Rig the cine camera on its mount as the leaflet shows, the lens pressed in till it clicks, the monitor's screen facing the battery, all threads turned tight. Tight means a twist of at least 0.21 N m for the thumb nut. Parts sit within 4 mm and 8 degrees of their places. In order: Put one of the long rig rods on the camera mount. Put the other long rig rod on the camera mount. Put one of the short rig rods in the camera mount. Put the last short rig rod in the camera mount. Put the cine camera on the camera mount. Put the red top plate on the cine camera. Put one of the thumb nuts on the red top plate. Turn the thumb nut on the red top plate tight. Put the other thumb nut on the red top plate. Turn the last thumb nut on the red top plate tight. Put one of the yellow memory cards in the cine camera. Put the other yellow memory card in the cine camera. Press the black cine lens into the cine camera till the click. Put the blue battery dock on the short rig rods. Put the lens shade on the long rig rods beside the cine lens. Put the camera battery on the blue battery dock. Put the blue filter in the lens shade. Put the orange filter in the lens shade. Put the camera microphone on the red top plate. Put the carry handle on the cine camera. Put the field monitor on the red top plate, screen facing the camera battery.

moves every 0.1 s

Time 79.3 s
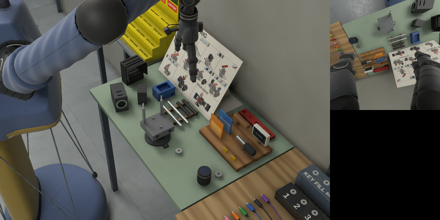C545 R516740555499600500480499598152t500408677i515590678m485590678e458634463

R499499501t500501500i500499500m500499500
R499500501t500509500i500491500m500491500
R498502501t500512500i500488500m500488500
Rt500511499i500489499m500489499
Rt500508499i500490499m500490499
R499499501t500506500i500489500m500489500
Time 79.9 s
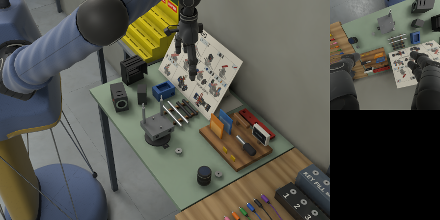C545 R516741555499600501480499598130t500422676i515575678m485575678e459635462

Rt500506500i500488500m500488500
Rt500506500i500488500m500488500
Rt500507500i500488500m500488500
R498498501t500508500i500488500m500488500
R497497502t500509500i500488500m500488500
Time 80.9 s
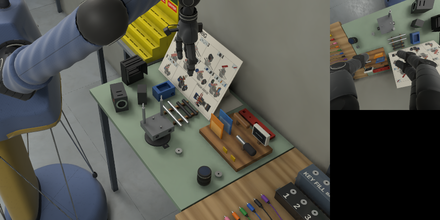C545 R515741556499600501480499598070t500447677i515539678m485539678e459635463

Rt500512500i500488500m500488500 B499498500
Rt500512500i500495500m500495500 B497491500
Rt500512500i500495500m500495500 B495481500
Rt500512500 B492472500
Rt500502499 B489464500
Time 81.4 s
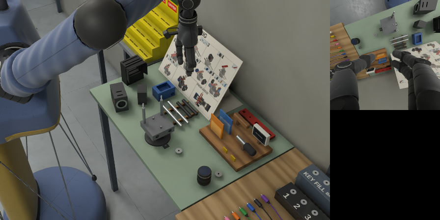C545 R515741549499600500480499598041t500465677i515528678m485528678e458635455

Rt500510497i500491498m500491498 B487457500
Rt500502500i500499500m500499500 B485452500
Rt500510498i500494498m500494498 B484449499
Rt500500502i500504501m500504501 B484449499
Rt500500501 B486451499
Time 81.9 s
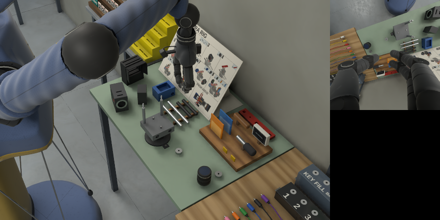C545 R512741523499600501480499598027t500473675i515523677m485523677e455635430

B487455500
B488462500
B490470500
B493478500
B497488500
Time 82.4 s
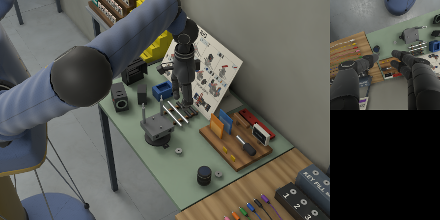C545 R510741504499600501480499598033t500471676i515527678m485527678e454635412

hold
hold
hold
hold
hold
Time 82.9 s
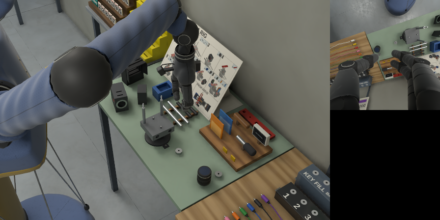C545 R510741503499600500480499598033t500471676i515527678m485527678e454635410

hold
hold
hold
hold
hold
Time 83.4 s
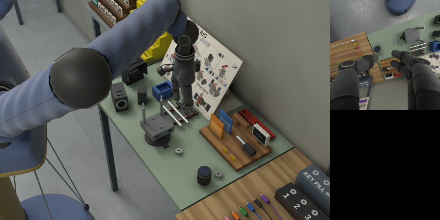C545 R510741503499600501480499598033t500471676i515527678m485527678e454635410

R498509505500506500500
R498522510500512500500
R498537515500514500500e522518506
R498546517500514499500e526521509
R496552518500513499500e528525510
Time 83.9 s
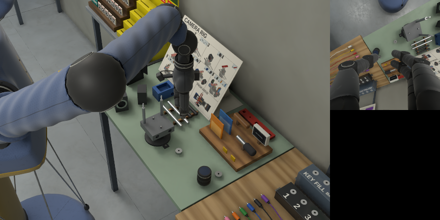C545 R510755508499600500499500600033t500471676i515527678m485527678e462641413

R496553518500512499500e529528511
R496552518501511500500e529529512
R497552518501510500500e529529513
R497554517501510499500e529531515
R497553517501510499500e527532516
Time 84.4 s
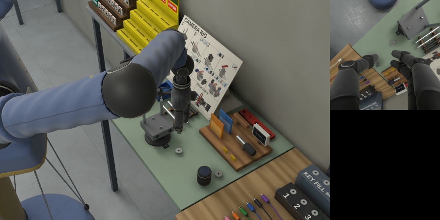C545 R509784517499600500519500598033t500471676i515527678m485527678e477654422

R497553517501511499500e526532517
R497553517501511499500
R498552515500512499500
R497552515500513500500e524537518
R498544512501512499500e518530515
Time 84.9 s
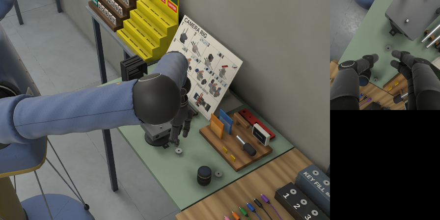C545 R508812525499600500539501592033t500471676i515527678m485527678e490671433

R498531509501510499500e513524509
R498516504501506499500
hold
hold
R499498501
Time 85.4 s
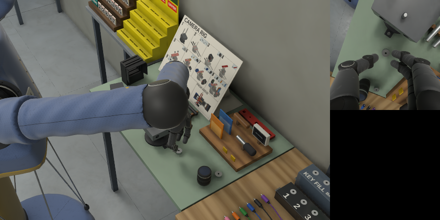C545 R508821527500600500548500588033t500471676i515527678m485527678e494677435

R499500501
R499508501
R499516500
R499520500
R499519500
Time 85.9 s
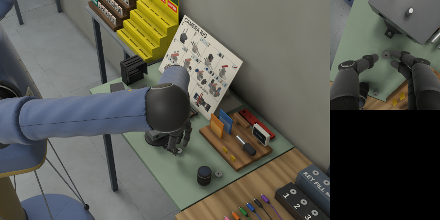C545 R508827527500600500548500588033t500471676i515527678m485527678e495682436

R499514501e504509505
R499510501e503507505
R499504501
hold
hold
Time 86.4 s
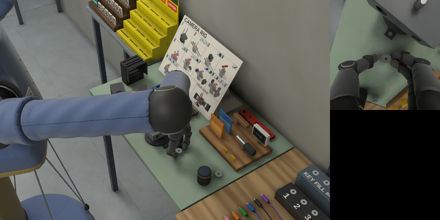C545 R508831527500600500548500588033t500472676i515527678m485527678e497684438

hold
Rt500504500i500495500m500495500
hold
Rt500504500i500495500m500495500
Rt500504500i500495500m500495500
Rt500504500i500495500m500495500
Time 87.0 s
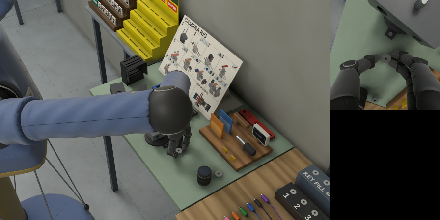C545 R508831527500600500548500588024t500475676i515522678m485521678e497684438

Rt500504500i500495500m500495500
Rt500505500i500495500m500495500
Rt500501500i500499500m500499500
Rt500507498i500495498m500495498
Rt500514494i500490495m500489495
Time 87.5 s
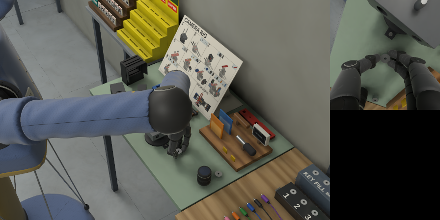C545 R508831527500600500548500588018t500477677i515518678m485518679e497684438

Rt500520492i500486494m500485494
hold
hold
Rm500485494
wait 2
R499497501
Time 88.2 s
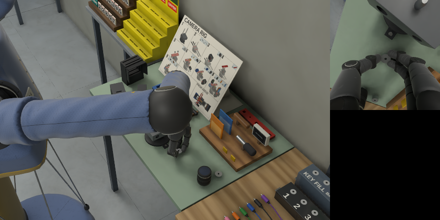C545 R508832527500600500548500588014t500480676i515516677m485517678e497684438

R500494501
R504486501500501500500
R511479501500502500500
R528481501500504500500
R540490500500506500500e501500504
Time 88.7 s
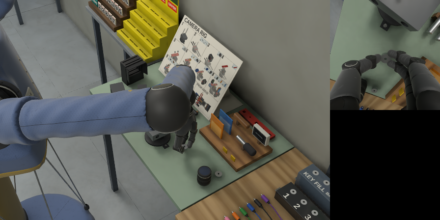C545 R516825527500600501551500586014t500480676i515516677m485517678e495681436

R535505500500506500500e505510507
R519515501e508523502
R505518501500501499500e508528497
R500513500500501499500e506523495
R498506500e503513497
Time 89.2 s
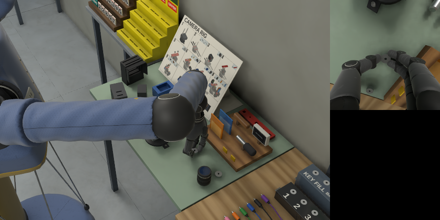C545 R524832527500600500555500583014t500480676i515516677m485517678e498689437

R498501501e502508499
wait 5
R500500500
hold
hold
hold
Rt500509497i500494498m500492497
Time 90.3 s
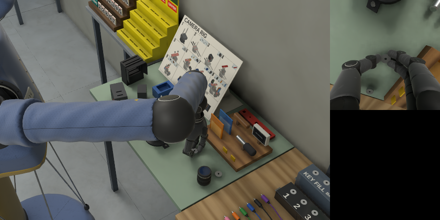C545 R524832527500600500555500583014t500480676i515516677m485517678e498691436

Rt500500501i500499500m500499500
Rt500498500i500501500m500501500
Rt500497500i500502500m500502500
Rt500496500i500503500m500503500
Rt500493500i500508500m500509500
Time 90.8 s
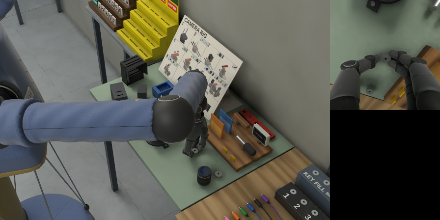C545 R524832527500600500555500583020t500477676i515519678m485519678e498691436

Rt500491501i500510500m500510500
Rt500491501m500510500
Rt500493501m500507500
Rt500494501i500501500m500502500
R498496500t500500501i500499500m500499500
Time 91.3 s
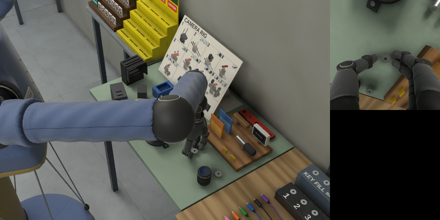C545 R524832527500600500555500583038t500469676i515528678m485530678e498691436

R498489500t500509499i500494499m500492499
R499481500t500517495i500488497m500487497
R499476501t500519493i500486496m500486496
R498480501t500494502i500504502m500504502
Ri500509503m500509503
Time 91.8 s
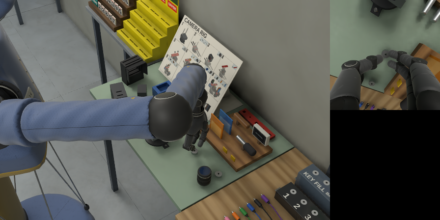C545 R524823527500600501555499583018t500480674i515520677m485521677e497686434

R499497501m500509503
hold
hold
R497486505t500505500i500495500m500495500e498491504
R494471510i500495500e495482505
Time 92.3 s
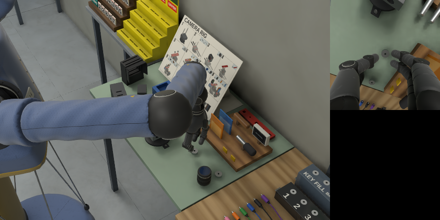C545 R524820528500600501555500583028t500474677i515524678m485525678e496685435

R490456518500501499500t500505500i500495500m500494500e493476507
R487451524501504497500i500499500m500498500e492475507
R485449528502507495500t500508497i500494498m500494498e491474508
R484449531503509493500t500504499i500497499m500497499e491474509
R483451534504510493500t500508497i500493498m500493498e491474512
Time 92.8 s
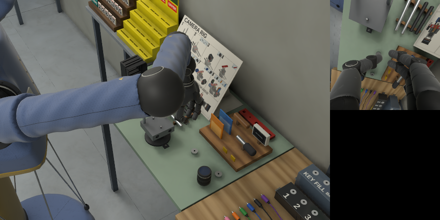C545 R517795541509600504563492577014t500482675i515518677m485518677e491670439

R482454536504510493500t500499500i500500501m500500501
R479457539505510493500t500504499i500497499m500496499
R478462543505511492500t500496502i500503501m500503501
R476475546507513491500e497485533
R475488549508514491500e499489540
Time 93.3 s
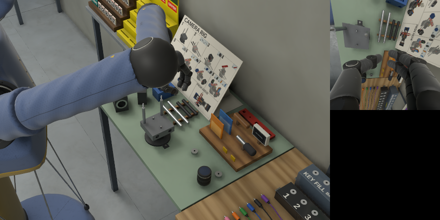C545 R507777563525596510576475560015t500481676i515518677m485518678e488658452

R480504537506510493500t500498501i500501501
R488516524504506496500
R492522515503504497500
R492523514503503497500e519534513
R492530514502502498500e528557510
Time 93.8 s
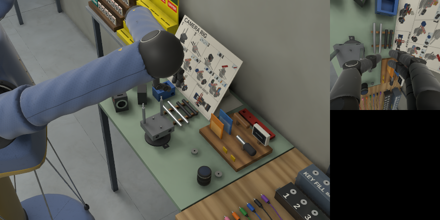C545 R502786575533594513579465550017t500480677i515519678m485519678e492663466

R494541513e531571509
R496549510e525566511
R495555508
R496553506e512541512
R497545503e507528510
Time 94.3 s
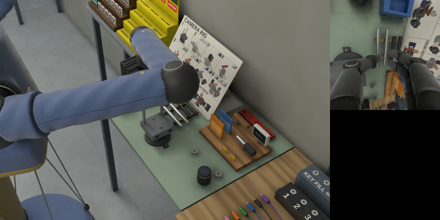C545 R500813579533594513580466550017t500480677i515519678m485519678e503693473

R498530502e505519503
R498514501
hold
hold
hold
hold
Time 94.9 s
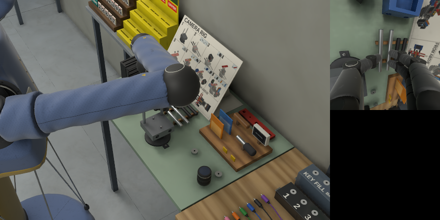C545 R500819579533594513579465550017t500480677i515519678m485519678e504697475

R499508500
R500517500
R500522500
R500520500501500499500
R499516500e502512500
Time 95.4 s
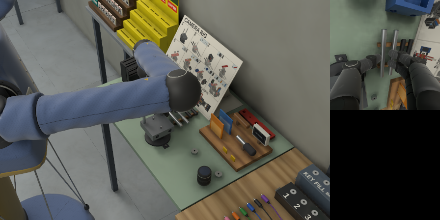C545 R500827578533593513579465550017t500480677i515519678m485519678e505704475

R498510500
R498504501
R499501501
hold
hold
Rt500504500i500496500m500497500
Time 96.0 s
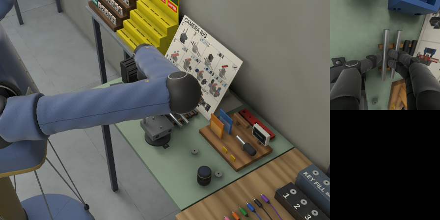C545 R500830578534593513579464550016t500480676i515519678m485519678e505705476

Rt500505500i500495500m500496500
Ri500495500m500496500
Rt500501500i500499500m500501500
Rt500506497i500494497m500496498
Rt500513494i500489495m500490496
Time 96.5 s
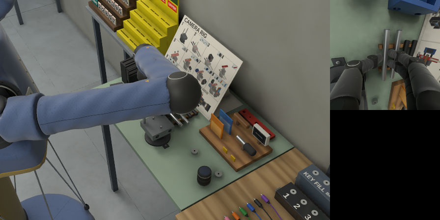C545 R500830578534593514579464550011t500483677i515517679m485517678e505705476

Rt500517492i500486494m500487495
hold
hold
R498496501
R499492501
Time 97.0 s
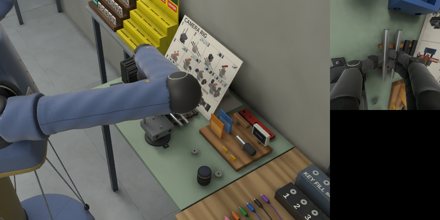C545 R500830578534593513579464550009t500484676i515516678m485516677e505705476

R499482500
R499470500
R499454499e494471491
R498444498e493468486
R499437495e493471481
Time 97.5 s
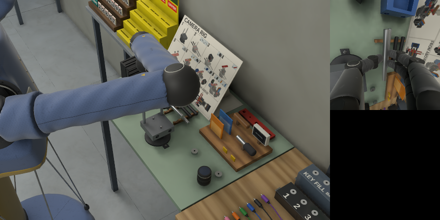C545 R500812578534593514579464550009t500484676i515516678m485516677e503693472

R499437493
R499437490e487460479
R499438488498498500500e483454479
R499440486495489500500e483460474
R499444483491478500500e484468470
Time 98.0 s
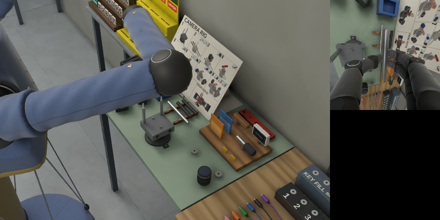C545 R500780572533593514576465555009t500484676i515516678m485516677e496673461

R500450479488468500500e484472468
R500456478486462500500e484475469
R500461478486458500500e484479470
R499466477486457500500e485483471
R500471476487457500500e486486471
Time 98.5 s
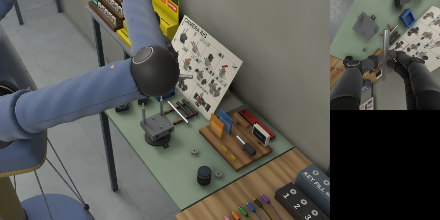C545 R500759560525596512522482596009t500484676i515516678m485516677e487660445

R500477475488458501500e488490472
R500483474489458501500e489494472
R500487474490457501500e487492473
R499492474491458501500e481482475
R500496474492458501500e480481477
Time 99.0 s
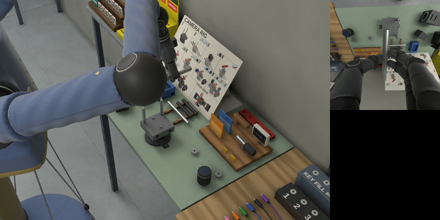C545 R500751546515598510449499586009t500485676i515516678m485516677e479653431

R499501475493458501500e478480479
R500506474494456501500e483488480
R500511474494456501500e490498480
R500517474495456502500e497507481
R500523476496457502500e500511483
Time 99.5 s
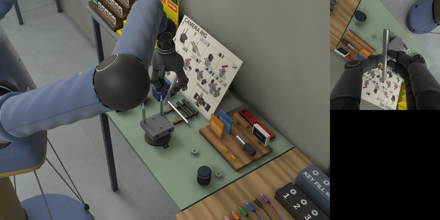C545 R500756532505600508403503524009t500485676i515516678m485516677e472648421

R500525478497458502500e506518484
R499531479498457502500e510525484
R499538480499457502500e510525486
R499546481500468501500e511526488
R499553483500483501500t500515494m500487495e513529489
